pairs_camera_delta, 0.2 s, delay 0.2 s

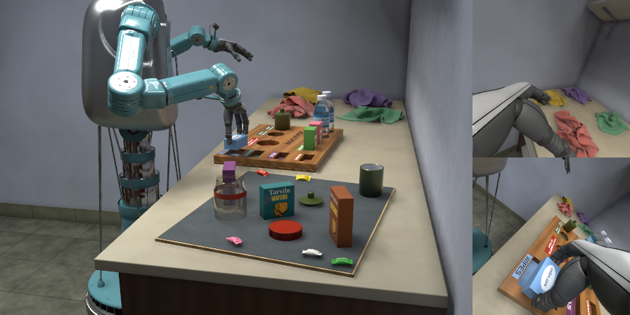R -1 -63 1664, 3 96 27, 43 -25 87, 71, tips 15 4 124, 23 90 125, 6 90 125. L 35 -428 2316, 75 64 -19, -44 26 -86, 96, tips 15 12 123, 21 -106 124, 4 -106 125. Base. Camera 484, -2 -96 -28

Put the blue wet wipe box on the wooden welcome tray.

R: position x=-4 y=+8 z=+25 rotation rx=+0.5 ry=-5.7 rz=-1.4 grip=-15 thumb thumb_x=+0 thumb_y=+10 thumb_z=+0 index index_x=+0 index_y=-4 index_z=+0 middle middle_x=+0 middle_y=-6 middle_z=-1 | L: position x=+0 y=+0 z=+0
